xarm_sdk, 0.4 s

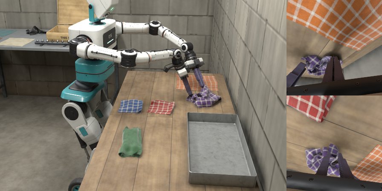R 651 -14 53, 35 15 -93, -38 92 0, 28. L 713 107 58, 47 -39 -79, 64 77 0, 2. Base. Camera 914 -1910 876, -25 88 -41, 96 28 0
right.set_servo_cartesian([651.1, -14.3, 53.4, 179.9, 22.1, -157.5])
right.set_gripper_position(184)
left.set_servo_cartesian([713.2, 106.9, 57.5, -179.7, 38.1, 140.7])
left.set_gripper_position(14)
base.move(0.0, 0.0, 0.0)

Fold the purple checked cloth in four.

right.set_servo_cartesian([650.5, -17.6, 41.4, 180.0, 21.4, -159.7])
left.set_servo_cartesian([713.5, 106.7, 58.1, -179.8, 38.0, 140.7])
left.set_gripper_position(0)
